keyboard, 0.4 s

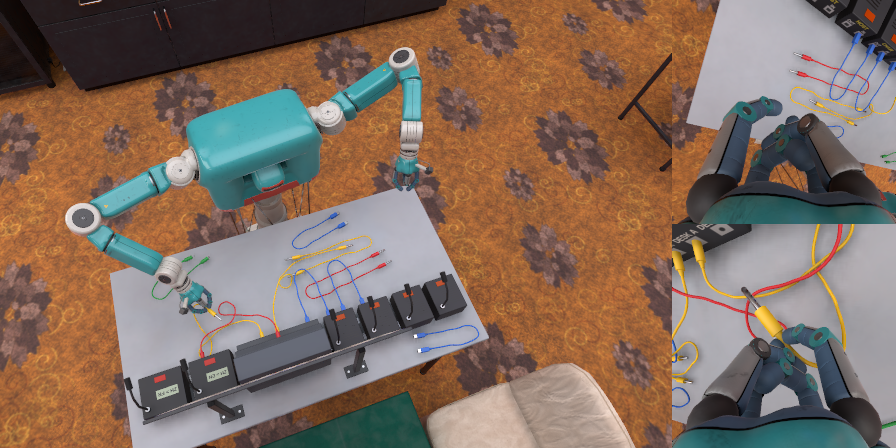R -431 1570 492, 40 87 -30, -68 50 53, 0, tips 0 18 96, 7 0 121, 0 -16 68, -8 0 121. L 258 1366 863, 1 91 -42, 0 -42 -91, 0, tips 0 -18 96, 12 0 123, 0 16 68, -12 0 123. Base. Camera 1659, 1 88 47, 100 -1 0

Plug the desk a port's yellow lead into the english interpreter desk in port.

R> d9 f25 s29 k1 e27
